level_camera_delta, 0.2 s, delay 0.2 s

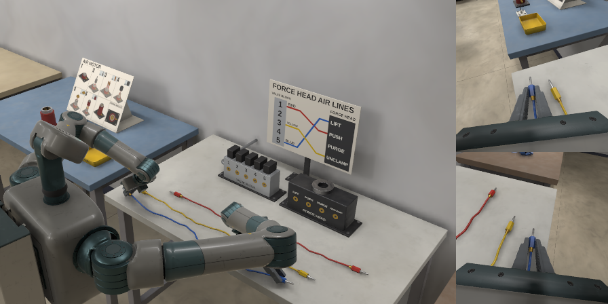R 179 1243 1301, 59 73 -33, -51 2 -86, 17. L -404 1241 1791, -42 74 52, 77 -1 64, 17. Base. Camera 1273, 0 51 86, 100 -1 0

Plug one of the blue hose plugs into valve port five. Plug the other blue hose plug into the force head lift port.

R509472557505466497483 L600472489505537495483 B500500500
